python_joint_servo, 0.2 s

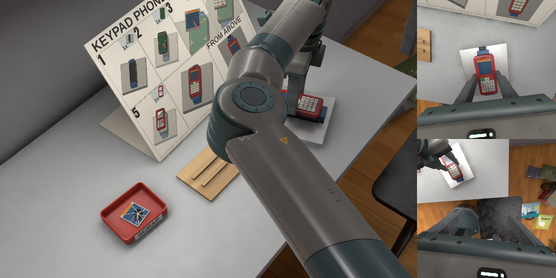R joints 119 53 -98 112 -69 97 -121, 521 -294 1040, 0 0 -100, 0 -100 0, 128. L joints 95 -2 -99 63 99 -84 98, 674 -101 856, 0 0 -100, 54 -84 0, 55. Torso joints 600. Camera 155 477 1673, 52 -34 -78, -59 -80 -5
right.servo_j([2.070, 0.928, -1.711, 1.961, -1.198, 1.698, -2.105])
right.gripper.move(0.128)
left.servo_j([1.661, -0.043, -1.732, 1.101, 1.720, -1.463, 1.702])
left.gripper.move(0.055)
torso.move(0.600)

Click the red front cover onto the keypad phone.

left.servo_j([1.661, -0.044, -1.732, 1.099, 1.721, -1.465, 1.700])
left.gripper.move(0.089)
